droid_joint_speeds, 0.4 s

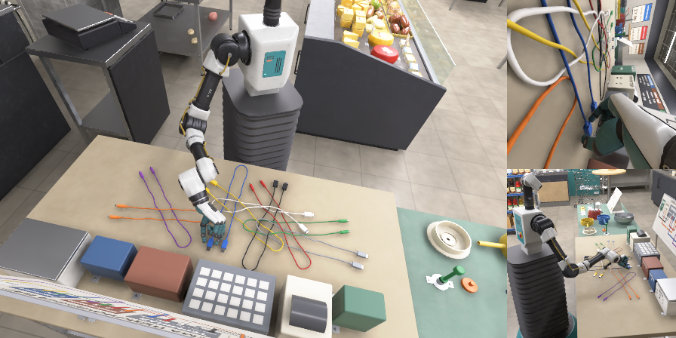R joints 11 30 95 45 -49 -77, 566 -386 12, 61 -36 -70, 51 86 0, 15, tips 14 26 124, 15 68 125, 6 44 74, -10 40 66, -21 39 60. Torso joints 328. Base. Camera 1012 -443 910, -60 26 -75, 32 94 7

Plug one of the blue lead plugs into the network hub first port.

[0.00, 0.00, 0.00, 0.00, 0.00, 0.00, 0.97, 0.000, 0.010, 0.000, 0.002, -0.008, 0.000, 0.000, 0.000, 0.000, 0.000, 0.000, 0.000, 0.000, 0.000, 0.000, 0.000, 0.000, 0.000, 0.000]
